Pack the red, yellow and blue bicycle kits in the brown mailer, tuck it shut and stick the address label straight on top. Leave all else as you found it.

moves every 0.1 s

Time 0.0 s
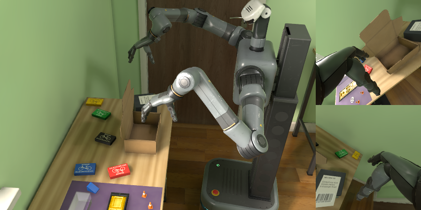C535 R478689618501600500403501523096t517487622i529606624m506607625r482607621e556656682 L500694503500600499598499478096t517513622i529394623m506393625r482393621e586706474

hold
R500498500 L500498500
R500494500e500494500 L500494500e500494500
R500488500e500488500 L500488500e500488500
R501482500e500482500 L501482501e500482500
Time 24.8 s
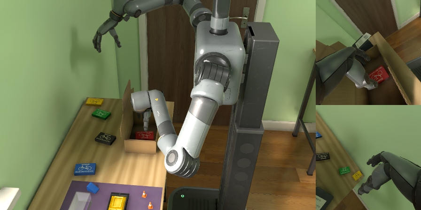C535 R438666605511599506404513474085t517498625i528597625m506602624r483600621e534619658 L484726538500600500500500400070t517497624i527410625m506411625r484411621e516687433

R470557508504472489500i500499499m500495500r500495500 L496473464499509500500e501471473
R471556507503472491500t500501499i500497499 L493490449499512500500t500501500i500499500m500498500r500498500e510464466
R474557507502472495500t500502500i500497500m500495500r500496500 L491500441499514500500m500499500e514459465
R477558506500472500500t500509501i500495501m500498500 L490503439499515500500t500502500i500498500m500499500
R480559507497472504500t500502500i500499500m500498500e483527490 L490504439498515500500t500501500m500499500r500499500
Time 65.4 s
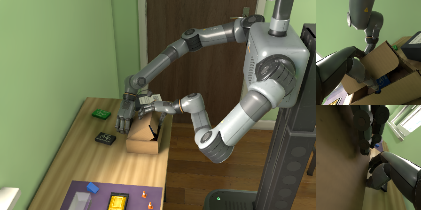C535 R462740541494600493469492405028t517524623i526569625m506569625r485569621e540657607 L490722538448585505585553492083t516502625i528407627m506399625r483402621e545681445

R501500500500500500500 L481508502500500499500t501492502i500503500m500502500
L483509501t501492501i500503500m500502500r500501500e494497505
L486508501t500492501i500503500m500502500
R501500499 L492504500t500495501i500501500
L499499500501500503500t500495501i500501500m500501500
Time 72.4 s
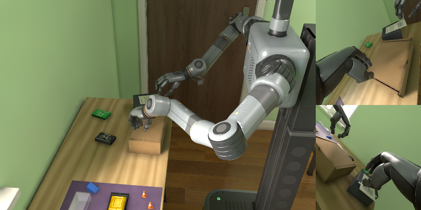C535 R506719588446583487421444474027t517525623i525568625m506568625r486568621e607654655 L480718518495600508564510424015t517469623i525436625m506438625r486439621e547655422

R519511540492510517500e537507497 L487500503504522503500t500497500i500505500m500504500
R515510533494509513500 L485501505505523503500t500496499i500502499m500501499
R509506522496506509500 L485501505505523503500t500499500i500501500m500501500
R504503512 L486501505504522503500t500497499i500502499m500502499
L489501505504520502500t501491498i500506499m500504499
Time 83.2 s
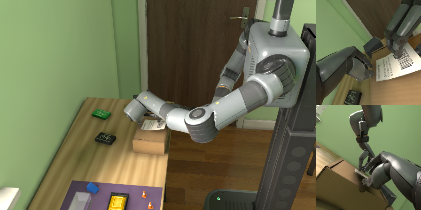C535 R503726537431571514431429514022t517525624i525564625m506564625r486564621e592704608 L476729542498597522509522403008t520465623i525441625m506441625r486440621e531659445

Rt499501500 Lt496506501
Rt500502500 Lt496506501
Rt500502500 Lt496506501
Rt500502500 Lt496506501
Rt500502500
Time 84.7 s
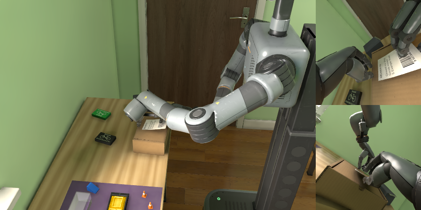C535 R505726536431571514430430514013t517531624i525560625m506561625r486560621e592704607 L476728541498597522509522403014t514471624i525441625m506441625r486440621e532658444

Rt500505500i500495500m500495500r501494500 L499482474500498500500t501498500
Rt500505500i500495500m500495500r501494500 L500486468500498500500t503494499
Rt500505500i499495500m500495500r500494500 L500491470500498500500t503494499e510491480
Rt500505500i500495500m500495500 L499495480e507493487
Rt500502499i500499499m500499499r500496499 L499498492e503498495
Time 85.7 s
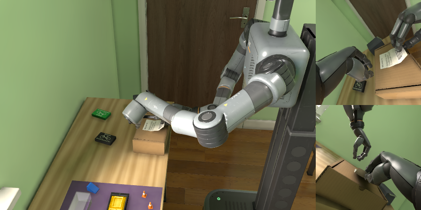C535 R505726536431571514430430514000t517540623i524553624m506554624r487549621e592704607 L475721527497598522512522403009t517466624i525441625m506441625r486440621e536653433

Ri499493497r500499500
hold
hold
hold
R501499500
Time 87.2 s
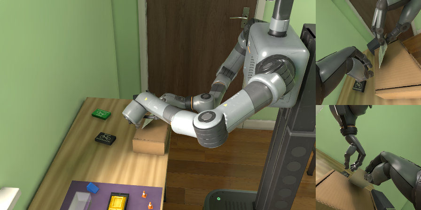C535 R496712538431571514430430514000t517540623i524552624m506553624r487548621e586703608 L475721527497598522512522403009t517466624i525441625m506441625r486440621e536653433

R484498502500496501500
R493508501
R504514500500499500500
R512517499
R515519498
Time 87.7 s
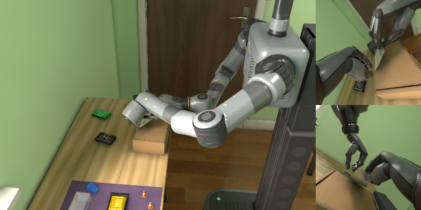C535 R495716538430571512430429511000t517540623i524552624m506553624r487548621e587702609 L475721527497598522512522403009t517466624i525441625m506441625r486440621e536653433

R515519498
R513518498
R510517499e504501501
R508515499e502500501
R505508499
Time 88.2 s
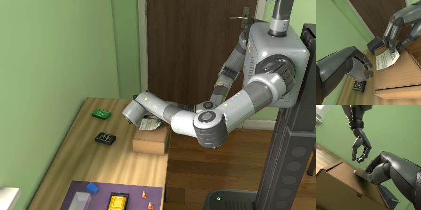C535 R501724537430571512430429511000t517540623i524552624m506553624r487548621e590703610 L475721527497598522512522403009t517466624i525441625m506441625r486440621e536653433

R502503499
hold
R500500500
L501500501
L507501509500501500500
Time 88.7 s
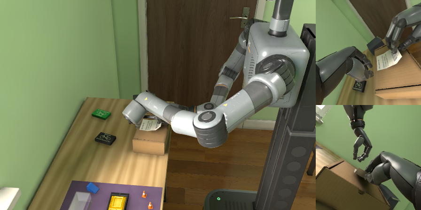C535 R501726537430571512430429511000t517540623i524552624m506553624r487548621e590703609 L475721527497598522512522403009t517466624i525441625m506441625r486440621e536653433

L513503518500502500500
L517504525500502500500
L519504526500502500500e494499508
L518506524501503500500e494500509
L514509519
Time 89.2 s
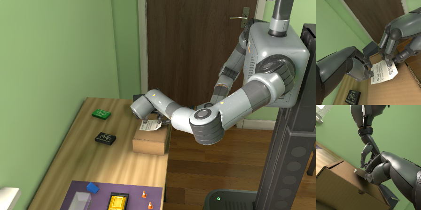C535 R501726537430571512430429511000t517540623i524552624m506553624r487548621e590703609 L484723539499597522508523403009t517466624i525441625m506441625r486440621e534654437

L508513511500501500500
L503516504
L500515499
L500511499
L500507499
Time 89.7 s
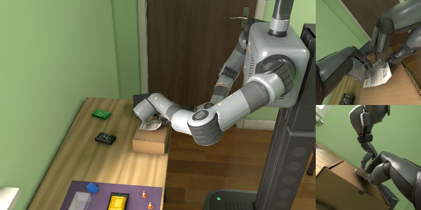C535 R502726537430571512430429511000t516540623i524553624m506553624r487548621e590703609 L486729542499597523508523403008t517465623i525441625m506441625r486440621e534657439

hold
L500507500500500500500
hold
Lt499502501
R499500502500497500500 Lt499503501
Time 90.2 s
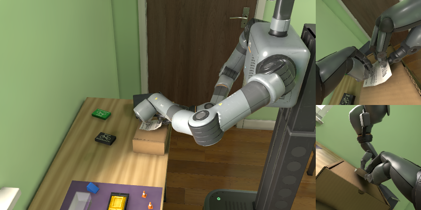C535 R502726537430571512430429511000t516540623i524553624m506553624r487548621e590703609 L486729541498597523508523403007t517464623i525441625m506441625r486440621e534657439

R499500504500494500500t502508497i500495498m500497499
Rt501503499i500498499m500499499 Lt499504501
Rt500499500i500501500m500501500r500501500 L500506501t498505501
Rt499499500m500502500r500502500
Rt499498500i500502500m500503500r500503500
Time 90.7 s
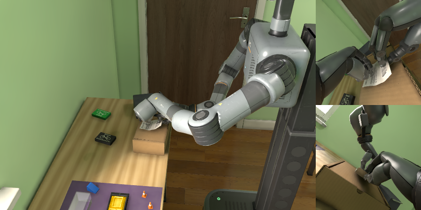C535 R502726538430571508430429508000t517539623i524554624m506554624r487549621e590702613 L486729542498597523508523403007t517464623i525441625m506441625r486440621e534657440

R499501501t500497500i500502500m500503500r500503500 Lt499505501
Rt500493500i501506500m500507500r499507500
Rt500490500i501508500m500508500r499509500
Rt500490501m500506501r499510500
Rt499492500m500503501r499508500 Lt498506502
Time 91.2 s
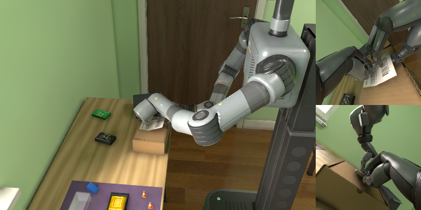C535 R502726538430571508430429508016t517530623i525562624m506563624r486559621e590702613 L486729542498597523508523403007t517465623i525441625m506441625r486440621e533657440

hold
Rt499496500
Rt499498500 Lt498506501
Ri500501500
Rt499500500
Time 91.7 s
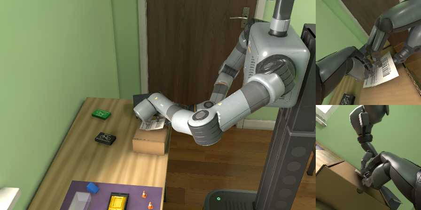C535 R501726538430571508430429508022t517525623i525564624m506563624r486564621e590702613 L486729542498597523507523403008t517465624i525441625m506441625r486440621e533657440

Rt499501500 Lt498507501
hold
Rt500502500
Rt501503500
hold
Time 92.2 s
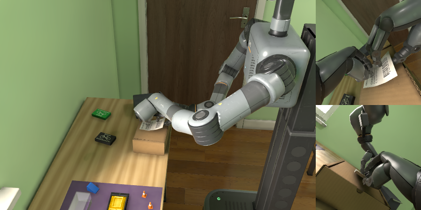C535 R502726538430571508430429508020t516528623i525564624m506563624r486564621e591702613 L486729542498597523507523403008t517465623i525441625m506441625r486440621e533657440

hold
hold
R503500500
R507500499
R508501499 Lt498507502
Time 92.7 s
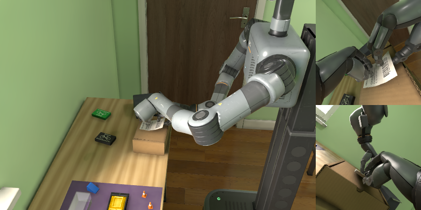C535 R503726538430571508430429508018t517529623i525564624m506563624r486564621e591702613 L486729542498597523507523403008t517465623i525441625m506441625r486440621e533657440

R507501500
hold
hold
hold
hold
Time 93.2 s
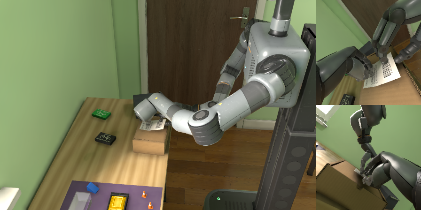C535 R506726538430571508430429508018t517529623i525564624m506563624r486564621e593702613 L486729542498597523507523403008t517465624i525441625m506441625r486440621e533657440

hold
R498501500 Lt499508501
hold
R498501500
hold
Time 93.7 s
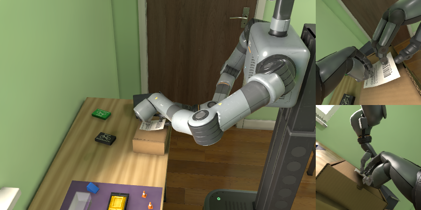C535 R505726538430571508430429508018t517529623i525564624m506563624r486564621e593702613 L486729542498597523507523403008t517466623i525441625m506441625r486440621e533657440

hold
R507500498
R515501497500500499500t500501500i500499500r500499500
R520502496499501495500t500502500m500499500
R521504495499503491500t500501500r500498500 L500506498t498508502
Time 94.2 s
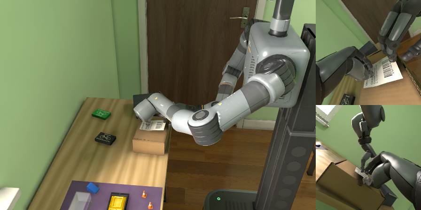C535 R511726536432573508428431508017t517530623i525564624m506563624r486563621e596703613 L486729542498597523507523403008t517466623i525441625m506441625r486440621e533657440

R522506494498504487500t500501500r500499500e513507489 L500501498
R521510494498505485500t500505499i500498500m500498500e512507488 L499496498
R512522496499504489500t499500500i500501500m500499500 L493494500t499506501
R501533499499502495500t500504499i500498499m500498499 L488494502t500501500
R493529502t500499501i500500501m500501500 L487499503t501495499
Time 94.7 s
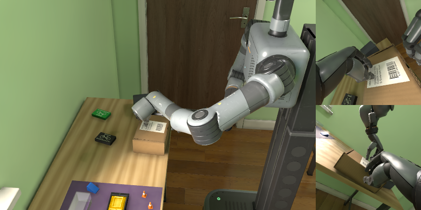C535 R519736534448585510417447515013t517533623i525563624m506561624r486563621e601706608 L483727542498597523507523403015t515472625i525441625m506441625r486440621e533657440

R489518503500500499500t500502500i500499500m500499500 L489504502t501494499
R492508501t501506498i500496499m500498499 L495508501t501495499
R497503500t500498500i500499500m500501500 L498508500
Ri500501501m500502501
hold
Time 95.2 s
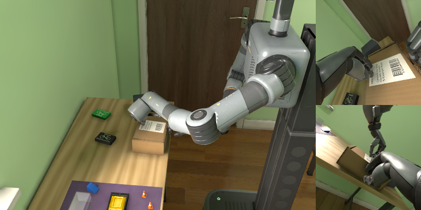C535 R516741535448585510416447515010t517534622i525561624m506561624r486563621e600706607 L480729542498597523507523403008t517466624i525441625m506441625r486440621e532659443

R499500501t500498501
hold
hold
Rm500501500
Lt500501500
R500500501
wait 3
R498500501 L504504500t500501501
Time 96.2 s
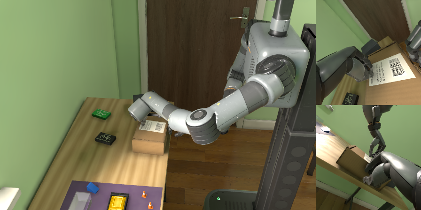C535 R516741535448585510416447515014t517531624i525562625m506562624r486563621e600706607 L480729543498597522507523403008t517465623i525441625m506441625r486440621e532659443

R497500501 L508504499
R495500501 L512505498
R494501501 L515505498t501503501e503496492
R493501502 L517504497
R491501502m500505502 L519504497t502505501
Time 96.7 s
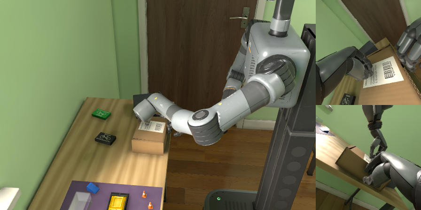C535 R515741535448585510417447515013t517531624i525562625m506559623r486563621e599706607 L485729542498597523507523403006t516463623i525441625m506441625r486440621e534657439

R491501502m500505502 L519505496t502505501
R492501501m500506502 L519504496t502505501
R492501501m500506502 L518504496t501506502
R492501501m500506502 L516504497
R494501501 L514504497
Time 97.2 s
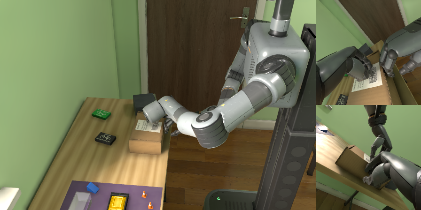C535 R512741536448585510417447515014t517531624i525562625m506561624r486563621e598706607 L495730540498597523507523403008t517465624i525441625m506441625r486440621e536655434

R495501501m500506502e494498502 L511505498
Re495498502 L507504498t501505501
R496501501
Rm500506502
L501504500
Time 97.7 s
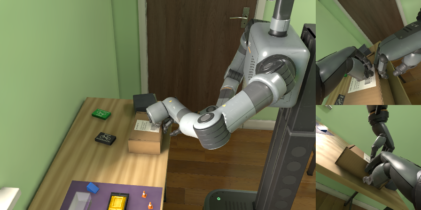C535 R511741536448585510417447516014t517531624i525562625m506562625r486563621e597705607 L497730539498597523507523403008t517465624i525441625m506441625r486440621e537655433

R500499500t500498500i500503500m500508501r500502500 L501502500t500507500i500498500m500498500r500499500
R509493500t500493500i501507500m500513501r499507500 L501493499t500513500i501493500m500493500r499494500
R520485501t500498500i500502500m500508501r500502500 L500481496t500508500i500498500m500498500r500499500
R526475509t500495500i500505500m500505499r500505500 L499470488t500505500i501495500m500495500r500495500e504481488
R526465518t500498500i500502500m500497499r500502500 L499466478t500499500m500497500e509477482
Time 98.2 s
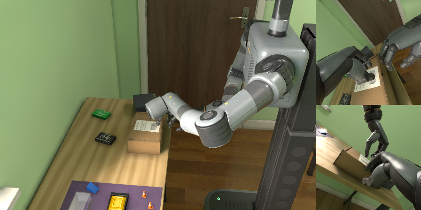C535 R519733539448585510416447515028t517526624i525568625m506573625r486568621e601705610 L497721536498597522508523403023t517475624i525435625m506435625r486435621e538650430

R522461524t500492500i501508500m500502499r499508500 L497470468t500504500i501492500m500492500r499491500e515478478
R517462525t500497500i500502500m500498500r500502500 L495475462t500499500i500498500m500498500r500498500
R512469521t500493500i501506500m500505500r499506500 L494478460t500504500i501494500m500494500r499494500
R509478515t500490500i501510500m500509500r499510500 L495480462t500501500i500499500m500499500r500499499
R505488508t500485500i501515500m500515500r499515500 L496484469t500506500i501493500m500494500r499494500
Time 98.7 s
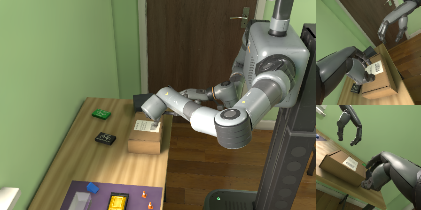C535 R527716549448585509416447515048t517515624i526579625m506579625r485579621e609700622 L495708516498597523507523403033t517478624i526429625m506429625r485428621e548640418

Rt500483500i502517500m500517500r499517500e498499503 L497489479t500511500i501490500m500490500r499490500
Rt500482500i502517500m500517500r498517500 L498495490t500515500i501485500m500485500r499485500
Rt500483498i502516499m500517499r499516500 L499499497t500517500i502484500m500483500r498483500
Rt500486498i501513498m500514499 Lt500518500i502483500m500483500r498483500
Rr499508499 Lt500518498i502484499m500483499r499486500
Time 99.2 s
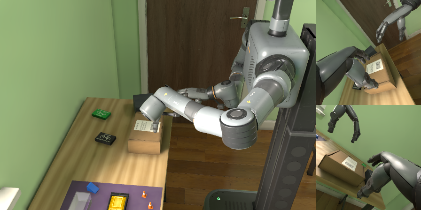C535 R527716549448585510416447515096t517489622i529605624m506605625r482603621e608699622 L494706512498597523507523403081t517502624i528404625m506405625r483404622e551639415

Lt500514497i501487498m500486499r499489500
Rr500503500 Lt500508498r499491500
Lm500496500
R501500499
Li500499500
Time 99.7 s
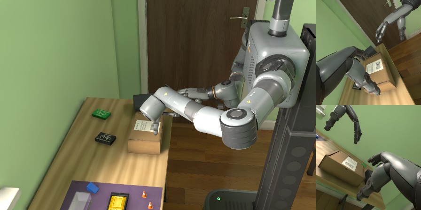C535 R527716549448585510416447515096t516487622i529607623m506607624r482607621e608699622 L494706512498597523507523403096t517513622i529394623m506393624r482393621e551639415

hold
hold
hold
hold
hold
